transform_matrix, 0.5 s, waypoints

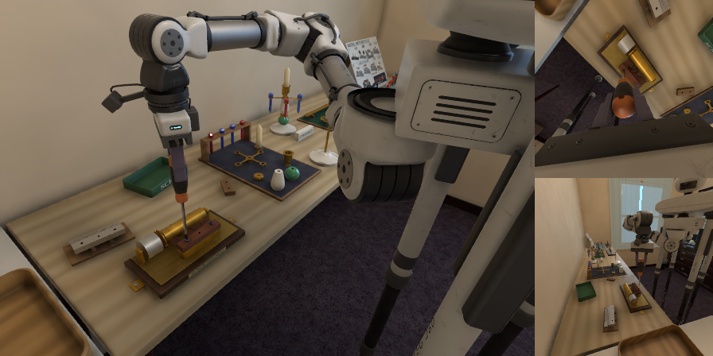R 583 30 1039, -2 -1 -100, 68 -74 -1, 31. Base. Camera 277 458 1348, 25 -81 -54, -95 -32 5
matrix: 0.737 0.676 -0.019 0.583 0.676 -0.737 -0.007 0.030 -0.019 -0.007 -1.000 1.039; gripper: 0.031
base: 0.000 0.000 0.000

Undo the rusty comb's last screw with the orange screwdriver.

matrix: 0.901 -0.434 -0.015 0.583 -0.433 -0.901 0.013 0.030 -0.019 -0.005 -1.000 1.040; gripper: 0.001
